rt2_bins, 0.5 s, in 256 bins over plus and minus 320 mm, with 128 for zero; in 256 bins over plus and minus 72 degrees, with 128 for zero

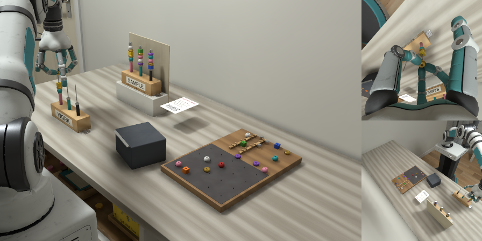R 468 575 158, 0 0 -100, 100 -1 0, 12, tips 0 -14 132, 89 -29 145, 8 12 132, -8 12 132, -89 -29 145. Base. Camera -111 -565 622, 64 62 -46, 71 -70 3

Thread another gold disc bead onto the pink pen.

0 128 128 127 128 128 128 255 128 128 128 128 128 128 128 128 128 128 128 128 128 128 128 128 128 128
